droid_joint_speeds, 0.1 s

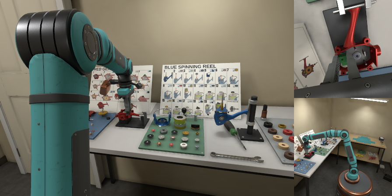R joints -14 17 92 0 71 -78, 791 180 66, 0 0 -100, -100 -4 0, 17. Base. Camera -18 -216 430, 89 31 -33, 31 -95 -7

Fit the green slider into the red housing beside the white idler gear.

[0.00, 0.01, -0.03, 0.00, 0.02, 0.00, 0.86, 0.000, 0.000, 0.00]
